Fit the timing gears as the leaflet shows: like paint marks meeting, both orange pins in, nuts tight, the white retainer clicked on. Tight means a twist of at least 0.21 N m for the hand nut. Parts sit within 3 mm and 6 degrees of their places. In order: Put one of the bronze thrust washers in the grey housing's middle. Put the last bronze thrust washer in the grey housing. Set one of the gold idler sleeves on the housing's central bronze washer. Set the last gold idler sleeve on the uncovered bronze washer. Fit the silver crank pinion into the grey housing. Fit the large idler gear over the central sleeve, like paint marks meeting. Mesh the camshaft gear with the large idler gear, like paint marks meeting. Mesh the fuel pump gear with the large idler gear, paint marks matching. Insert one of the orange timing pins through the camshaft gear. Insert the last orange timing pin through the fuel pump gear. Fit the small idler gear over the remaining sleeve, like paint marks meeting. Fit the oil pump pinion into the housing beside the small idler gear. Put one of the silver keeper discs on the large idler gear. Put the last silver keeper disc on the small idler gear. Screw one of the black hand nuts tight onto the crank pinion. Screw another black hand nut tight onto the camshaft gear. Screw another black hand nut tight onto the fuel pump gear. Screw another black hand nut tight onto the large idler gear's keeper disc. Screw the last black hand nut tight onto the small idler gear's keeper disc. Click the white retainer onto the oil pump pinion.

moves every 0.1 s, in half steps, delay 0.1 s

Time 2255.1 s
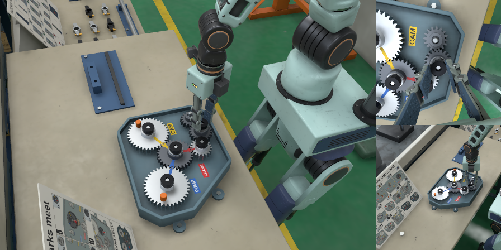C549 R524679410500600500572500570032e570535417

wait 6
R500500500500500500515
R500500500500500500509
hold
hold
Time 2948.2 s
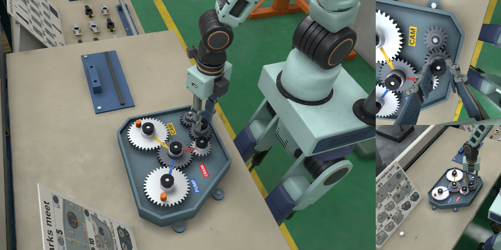C549 R524679410500600500572500570032e570535416

hold
hold
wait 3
R500500500500500500478
hold
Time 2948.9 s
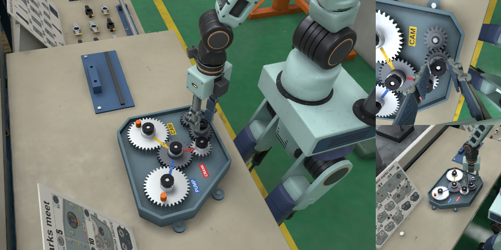C549 R524679410500600500572500570041e570535416

hold
hold
hold
hold
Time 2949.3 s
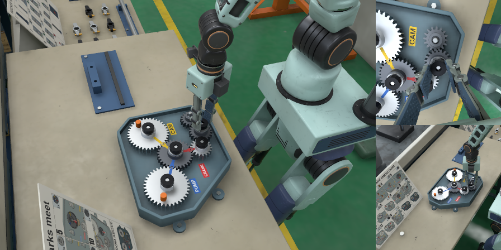C549 R524679410500600500572500570032e570535416

hold
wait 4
R500500500500500500515
R500500500500500500509
hold
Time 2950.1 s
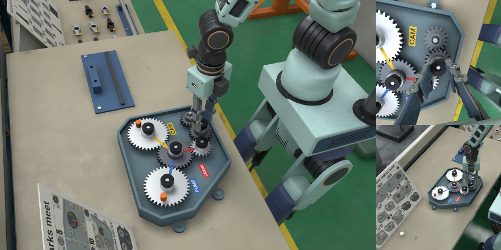C549 R524679410500600500572500570033e570535416

hold
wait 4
R500500500500500500478
hold
hold
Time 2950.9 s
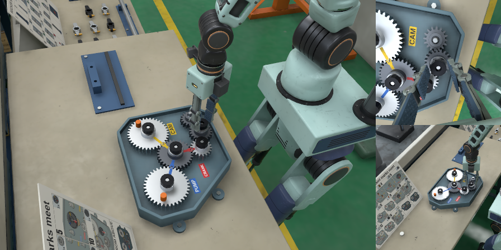C549 R524679410500600500572500570037e570535416

hold
hold
hold
hold
